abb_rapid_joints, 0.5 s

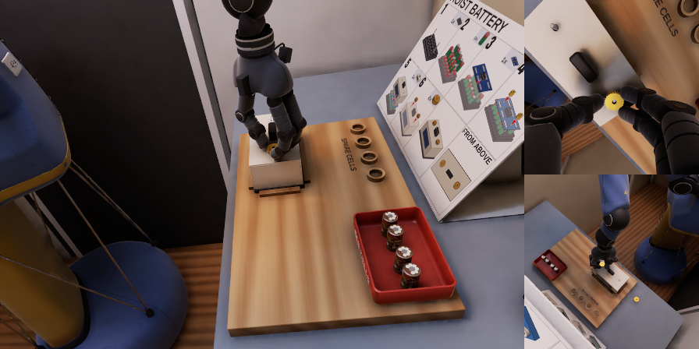R joints -11 135 -6 127 -47 23 -151, 533 -535 123, 0 -1 -100, 33 -94 1, 20, tips 0 -22 176, 15 20 178, -15 21 178. Torso joints 538. Base. Camera 287 -1037 515, 30 71 -64, 86 -50 -15
MoveAbsJ [-10.9,135.5,-6.1,126.5,-47.2,23.5,-151.4], vmax, fine, tool0;
g_MoveTo 19.9;
Set_thumb [0.0,-21.9,176.1];
Set_index [15.2,20.4,177.9];
Set_middle [-15.2,20.6,177.7];
Set_torso [538.5];
Set_base [0.0,0.0,0.0];

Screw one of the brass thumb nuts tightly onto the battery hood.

MoveAbsJ [-10.5,132.3,-3.8,126.5,-51.0,22.5,-131.3], vmax, fine, tool0;
g_MoveTo 0.0;
Set_thumb [0.0,-15.4,174.2];
Set_index [15.2,14.7,176.0];
Set_middle [-15.2,14.5,176.1];
